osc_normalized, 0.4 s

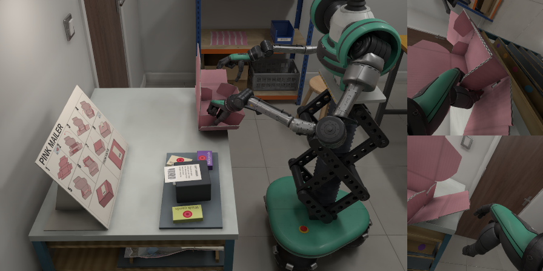R 453 -285 50, 44 14 -89, 89 -19 41, 84, tips 15 -3 124, 24 96 125, 6 96 125, -10 40 66, -21 39 59. L 533 102 23, 52 9 -85, -18 98 -1, 0, tips 13 -40 124, 24 -51 126, 7 -52 123, -10 -43 56, -22 -42 51. Base. Camera 575 1402 901, 0 -81 -58, -100 0 0

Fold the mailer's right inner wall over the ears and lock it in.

[-0.029, 0.217, 0.026, 0.001, -0.037, -0.087, -0.76, 0.000, 0.000, 0.000, 0.000, 0.000, 0.000, 0.000, 0.000, 0.000, 0.000, 0.000, 0.000, 0.000, 0.000, 0.000, 0.000, 0.000, 0.000, 0.000, 0.000, 0.000, 1.00, 0.000, 0.000, 0.000, 0.000, 0.000, 0.000, 0.000, 0.000, 0.000, 0.000, 0.000, 0.000, 0.000, 0.000, 0.000, 0.000, 0.000, 0.000]
